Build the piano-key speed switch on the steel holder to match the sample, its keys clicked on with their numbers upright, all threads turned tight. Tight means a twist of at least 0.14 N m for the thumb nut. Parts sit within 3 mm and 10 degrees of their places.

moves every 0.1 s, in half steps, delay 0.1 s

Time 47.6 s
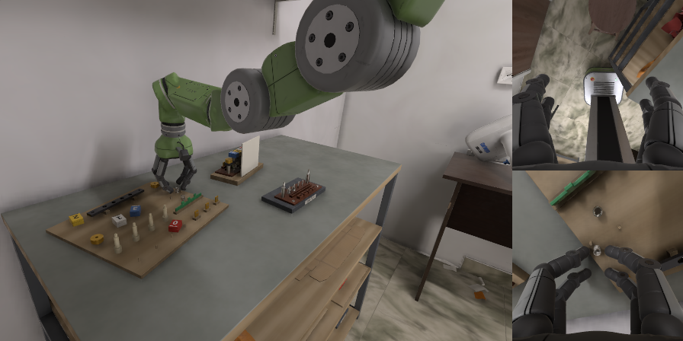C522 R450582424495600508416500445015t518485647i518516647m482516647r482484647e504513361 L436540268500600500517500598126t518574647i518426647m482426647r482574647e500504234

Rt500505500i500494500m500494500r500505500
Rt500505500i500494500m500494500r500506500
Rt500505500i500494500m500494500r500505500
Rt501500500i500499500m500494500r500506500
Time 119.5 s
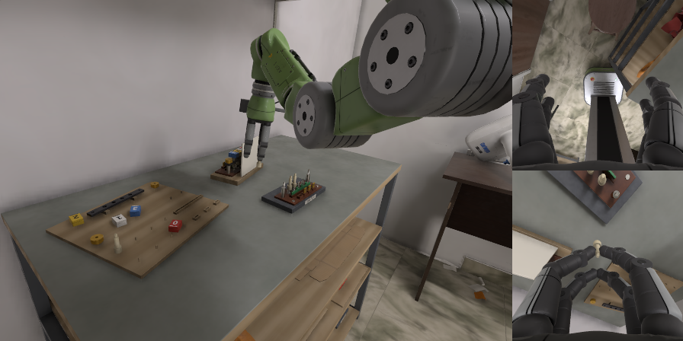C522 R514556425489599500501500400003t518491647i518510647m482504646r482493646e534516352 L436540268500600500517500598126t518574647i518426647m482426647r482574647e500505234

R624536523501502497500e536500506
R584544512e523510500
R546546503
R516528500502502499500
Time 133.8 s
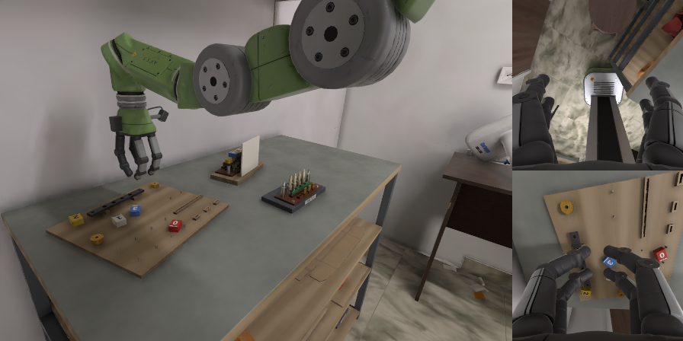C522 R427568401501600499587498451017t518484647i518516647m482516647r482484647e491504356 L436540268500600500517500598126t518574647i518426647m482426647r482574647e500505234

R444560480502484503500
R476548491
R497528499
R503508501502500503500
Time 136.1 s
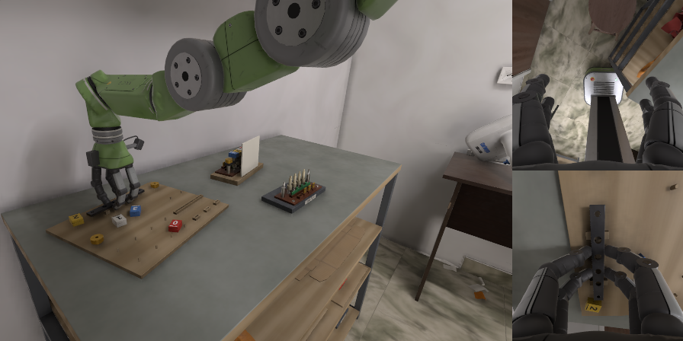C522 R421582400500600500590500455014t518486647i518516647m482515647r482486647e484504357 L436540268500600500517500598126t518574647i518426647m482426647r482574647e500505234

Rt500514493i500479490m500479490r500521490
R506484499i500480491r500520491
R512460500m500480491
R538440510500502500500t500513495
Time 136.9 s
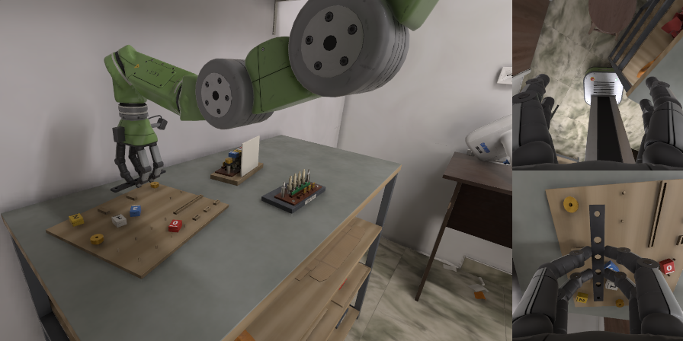C522 R441567406499600501587501451012t518487646i518515646m482514646r482487646e500512355 L436540268500600500517500598126t518574647i518426647m482426647r482574647e500505234

R631478540499508498500
R634484536498508497500
R636486535500508496500
R636488532501508497500
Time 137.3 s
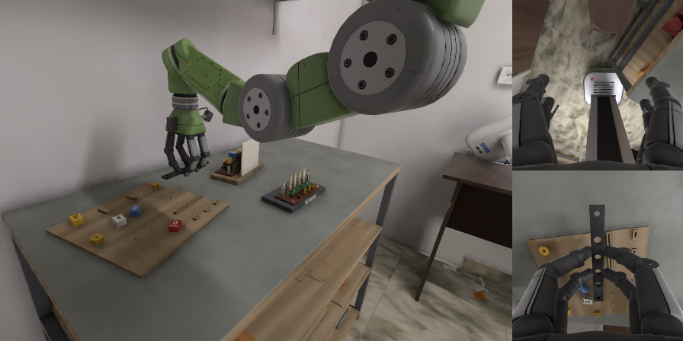C522 R468563414499600500584501446012t518487646i518515646m482514646r482487646e514515353 L436540268500600500517500598126t518574647i518426647m482426647r482574647e500505234

R638490531499508498500
R639494529499508498500
R640496528499508498500
R640500523500508496500
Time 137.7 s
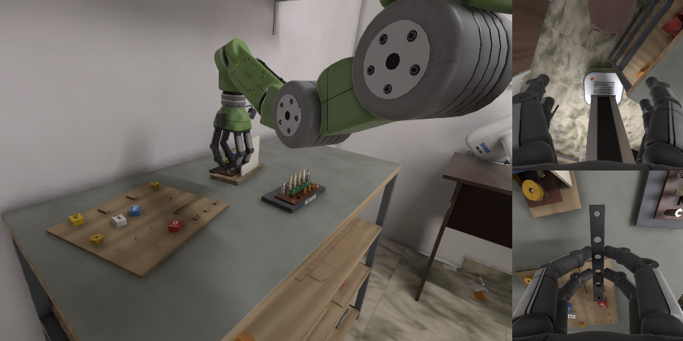C522 R496562421499600500581501442012t518487646i518515646m482514646r482487646e526516351 L436540268500600500517500598126t518574647i518426647m482426647r482574647e500505234

R639500521501508497500
R637504518501508497500
R633508516499508498500
R613514509499506498500
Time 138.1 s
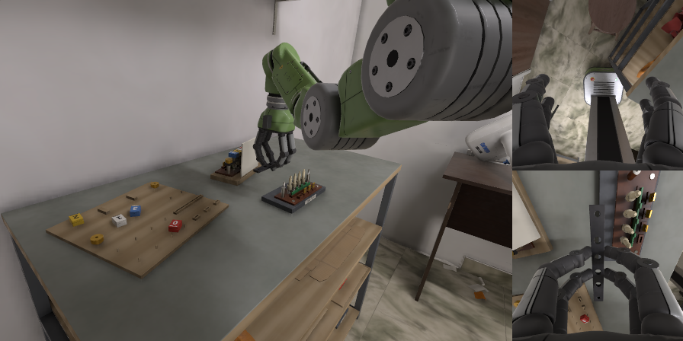C522 R523563425499600500578501437012t518487646i518515646m482514646r482487646e535516350 L436540268500600500517500598126t518574647i518426647m482426647r482574647e500505234

R585516505501504497500
R549514501501502497500
R521506499
hold
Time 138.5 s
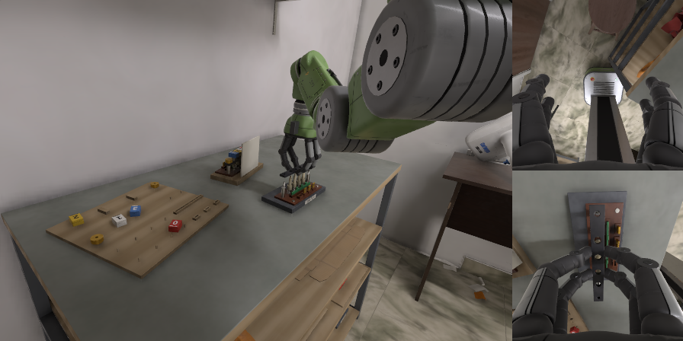C522 R535566426500600500576500436012t518487646i518515646m482514646r482487646e539517350 L436540268500600500517500598126t518574647i518426647m482426647r482574647e500505234

hold
hold
R502500499502500499500
R500504500501498497500
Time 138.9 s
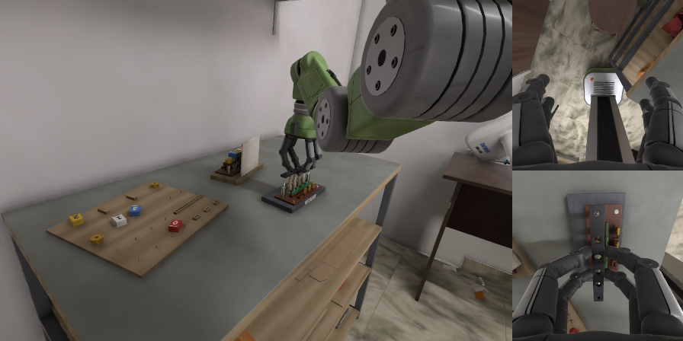C522 R535566426501600501576500436012t518487646i518515646m482514646r482487646e538517350 L436540268500600500517500598126t518574647i518426647m482426647r482574647e500505234

R500510500
R502516499
R502516496
R502512496
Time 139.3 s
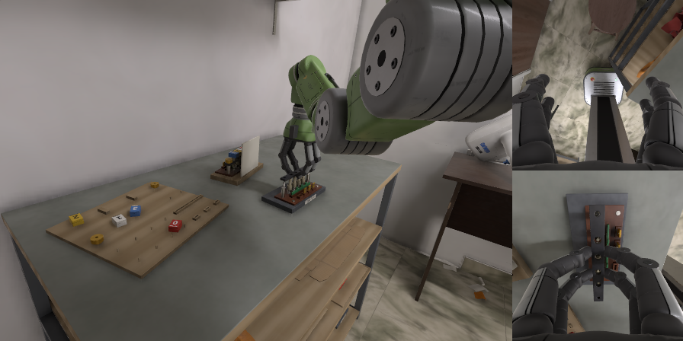C522 R535569426502600500577499436012t518487646i518515646m482514646r482487646e538518350 L436540268500600500517500598126t518574647i518426647m482426647r482574647e500505234

R501506497
hold
hold
hold
R502504496
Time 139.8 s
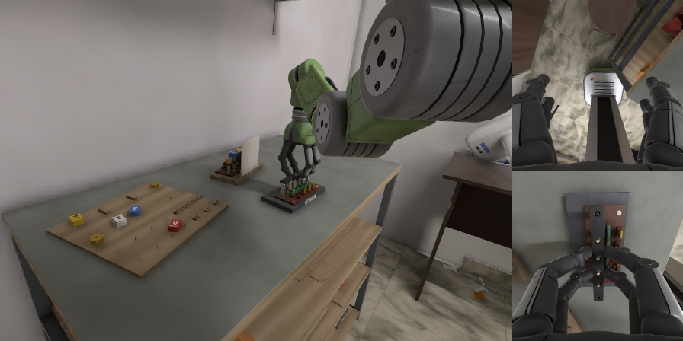C522 R535570426501600500577499436012t518487646i518515646m482514646r482487646e538519350 L436540268500600500517500598126t518574647i518426647m482426647r482574647e500505234

R502510496
R502514499
R502512499
R501508497
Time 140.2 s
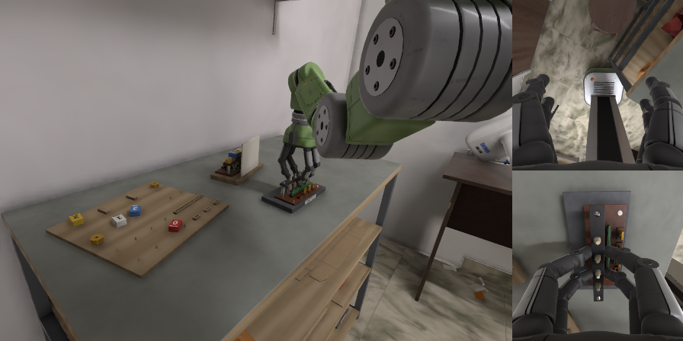C522 R535573426502600500577499436012t518487646i518515646m482514646r482487646e538520350 L436540268500600500517500598126t518574647i518426647m482426647r482574647e500505234

R501504497
hold
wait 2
Rt500507497i500490496m500490496r500510496
Rt500500501i500499500m500499500r500501500
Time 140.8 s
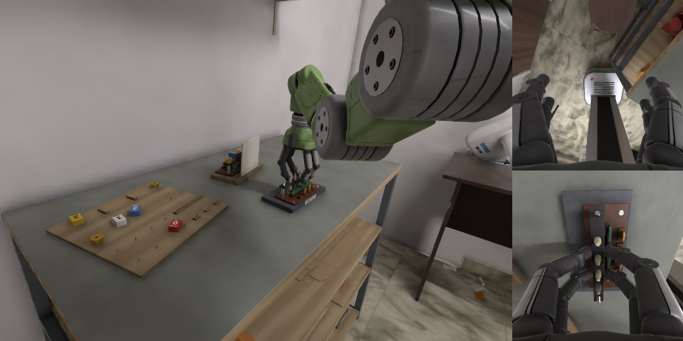C522 R535573426501600500577499436012t518487646i518515646m482515646r482486646e538520349 L436540268500600500517500598126t518574647i518426647m482426647r482574647e500505234

Rt500499500i500501500m500501500r500499500
Rt500498500i500501500m500501500r500499500
Rt500498499i500502499m500502499r500498499
Rt500498500i500502500m500502500r500498500
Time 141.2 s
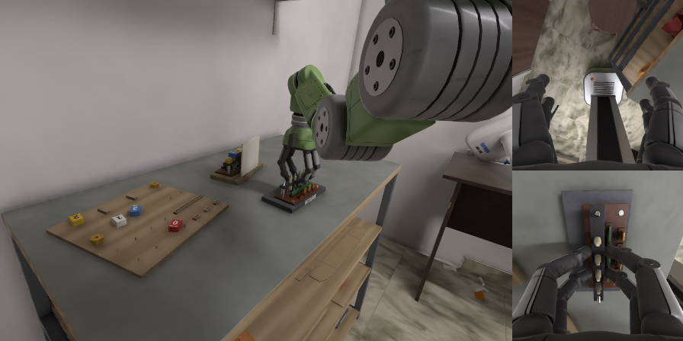C522 R535573426501600500577499436017t518484647i518517646m482516646r482484646e538520349 L436540268500600500517500598126t518574647i518426647m482426647r482574647e500505234

Rt500496500i500505500m500504500r500495500
Rt500496500i500503500
Ri500502500r500497500
hold
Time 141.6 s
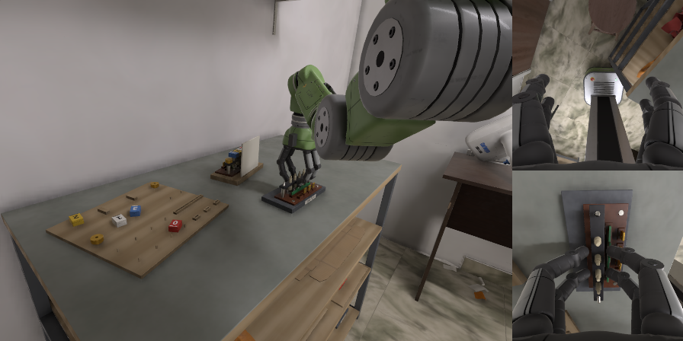C522 R535573426501600500577499436024t518480647i518520646m482520647r482480646e538520349 L436540268500600500517500598126t518574647i518426647m482426647r482574647e500505234

R502482499
R502454499
R477434493501512502500
R432432487499532503500
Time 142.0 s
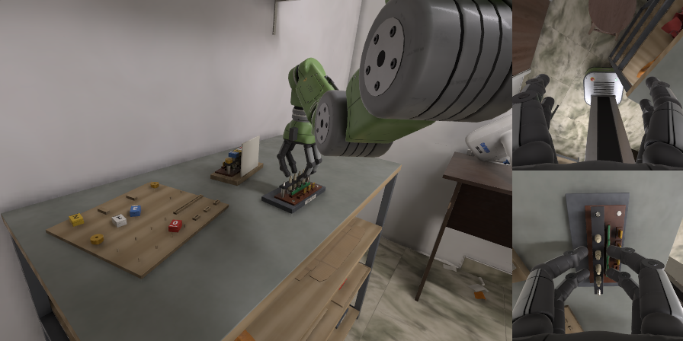C522 R532564426501600501573500432025t518480647i518520646m482520647r482480646e538517350 L436540268500600500517500598126t518574647i518426647m482426647r482574647e500505234

R392444479498550501500
R370462473498558501500
R363478466499558503500
R363486459498558504500
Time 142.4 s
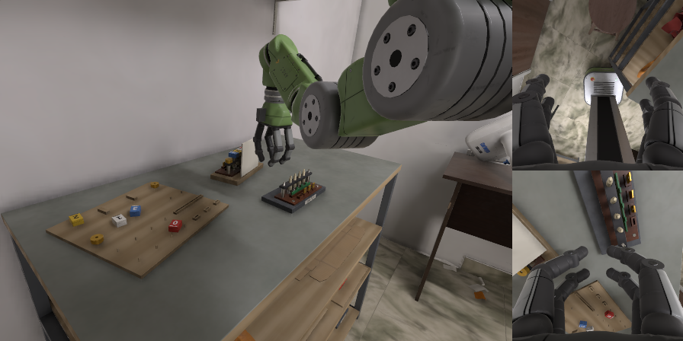C522 R505557420500600500541500409025t518480647i518520646m482520647r482480646e530516350 L436540268500600500517500598126t518574647i518426647m482426647r482574647e500505234

R367492449498556504500
R370494443500556504500e457504491
R370498436500556504500e458504485
R373498432500556504500
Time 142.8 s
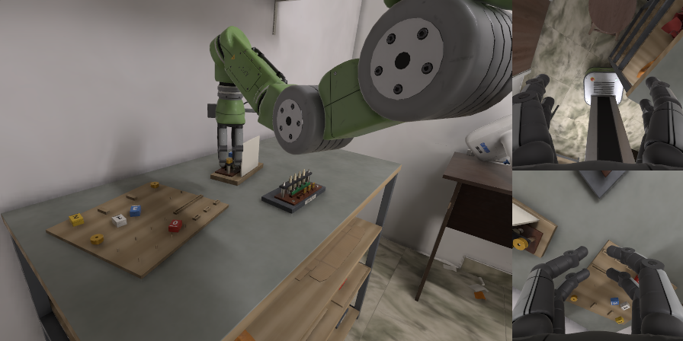C522 R478557409499600500502501400025t518480647i518520646m482520647r482480646e522517348 L436540268500600500517500598126t518574647i518426647m482426647r482574647e500505234

R376502425499556505500
R377506420500556504500
R383512414500556504500
R387514409500558504500
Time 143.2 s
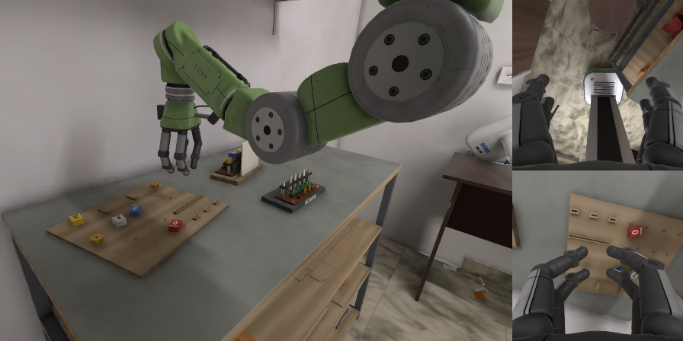C522 R456558395498600502467501405025t518480647i518520646m482520647r482480646e512520345 L436540268500600500517500598126t518574647i518426647m482426647r482574647e500505234

R392518406500560504500
R397524403500562504500
R406538405502560503500
R415554409502558503500
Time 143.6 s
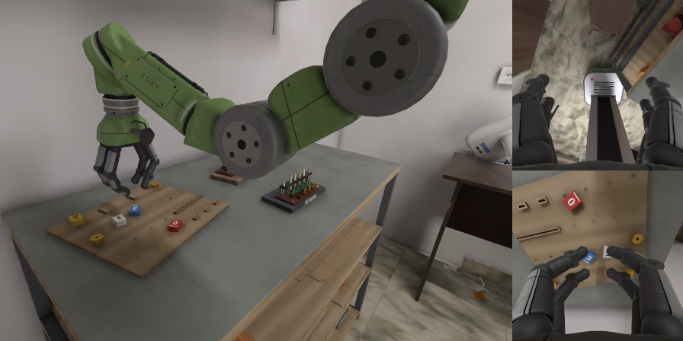C522 R434564376498600504431501428025t518480647i518520646m482520647r482480646e502523339 L436540268500600500517500598126t518574647i518426647m482426647r482574647e500505234

R439564429500546504500
R468562459500526504500
R491544485500510504500
R500520496
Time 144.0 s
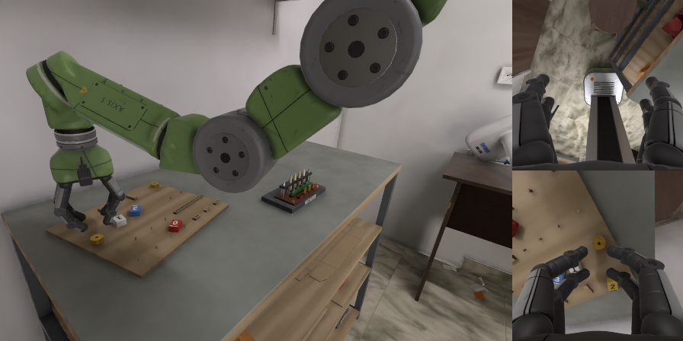C522 R425576366498600505417501445025t518480647i518520646m482520647r482480646e498526335 L436541268500600500517500598126t518574647i518426647m482426647r482574647e500505234

hold
hold
R502500499
R502506499t500498500i500502500m500502500r500498500
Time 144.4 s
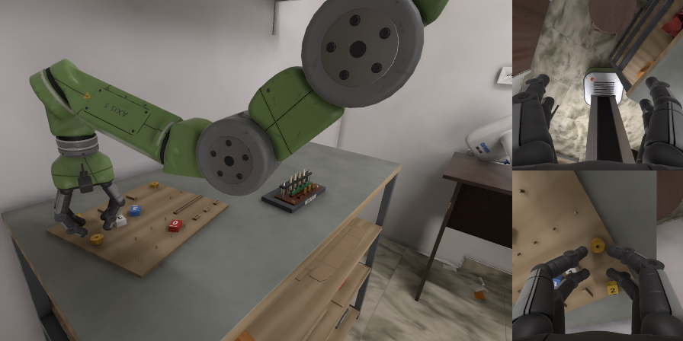C522 R426577366497600505417500445025t518480647i518520646m482520647r482480646e499526335 L436540268500600500517500598126t518574647i518426647m482426647r482574647e500505234

R502514499
R502518499
R503518501r500499500
R502512499
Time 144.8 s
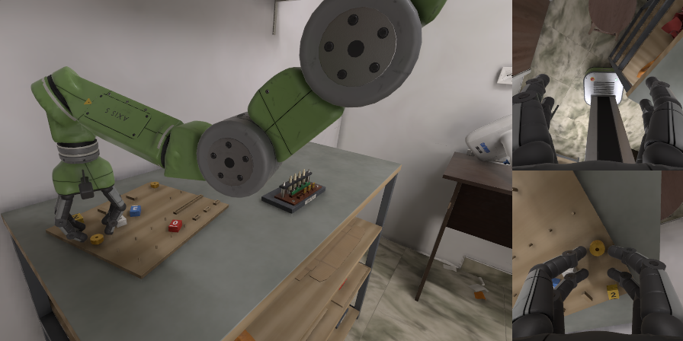C522 R425580366497600505417500445028t518478647i518522646m482522647r482478646e499526335 L436540268500600500517500598126t518574647i518426647m482426647r482574647e500505234

R502506499
R502502499
hold
hold
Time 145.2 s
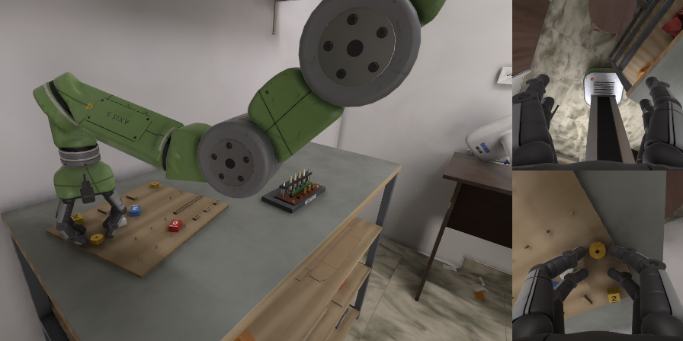C522 R425581366497600505417500445028t518478647i518522646m482522647r482478646e499527335 L436540268500600500517500598126t518574647i518426647m482426647r482574647e500505234

hold
R502500499t500506500i500495500m500494500r500505500
R502502499t500511500i500490500m500489500r500511500
Rt500502499i500497499m500496499r500504499
Rt500506498i500490497m500490497r500510497
Rt500511495i500484493m500486493r500514493
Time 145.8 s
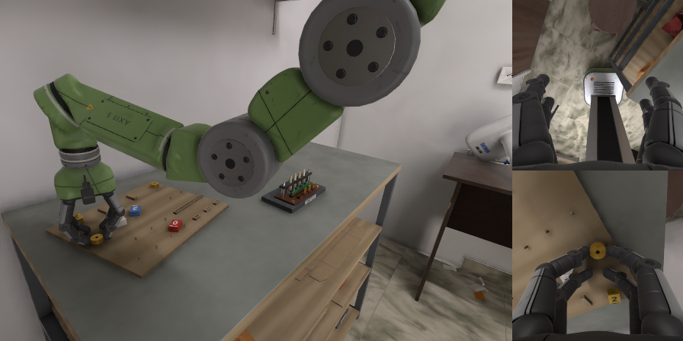C522 R425582366497600505417500445018t518483646i518517646m482514646r482485646e499527335 L436540268500600500517500598126t518574647i518426647m482426647r482574647e500505234

R503494498t500514495i500481493m500483493r500517493
R504474500r500512495
R511450510t500514495i500481493r500509497
R536434537500502500500
